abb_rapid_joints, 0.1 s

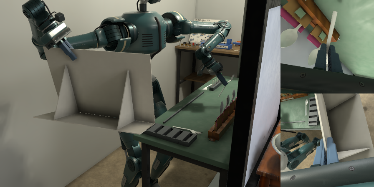R joints 118 108 -77 87 -64 114 -30, 259 -557 392, 37 46 -81, 47 -84 -26, 3. L joints 85 62 -116 139 27 -88 -36, 388 281 128, 57 30 -76, -73 62 -30, 6. Torso joints 413. Base. Camera 1196 -1065 623, -70 62 -34, 67 74 -1
T_ROB_R: MoveAbsJ [117.6,108.0,-76.6,87.4,-64.0,114.3,-30.2], vmax, fine, tool0;
T_ROB_R: g_MoveTo 2.9;
T_ROB_L: MoveAbsJ [85.4,62.2,-116.4,139.0,27.2,-88.4,-36.4], vmax, fine, tool0;
T_ROB_L: g_MoveTo 6.0;
Set_torso [412.8];
Set_base [0.0,0.0,0.0];

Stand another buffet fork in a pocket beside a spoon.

T_ROB_R: MoveAbsJ [117.7,108.0,-76.4,87.2,-63.7,114.2,-30.2], vmax, fine, tool0;
T_ROB_R: g_MoveTo 0.0;
T_ROB_L: MoveAbsJ [86.2,54.1,-117.4,137.1,23.6,-93.9,-38.1], vmax, fine, tool0;
T_ROB_L: g_MoveTo 0.5;
Set_base [0.0,-0.1,0.0];
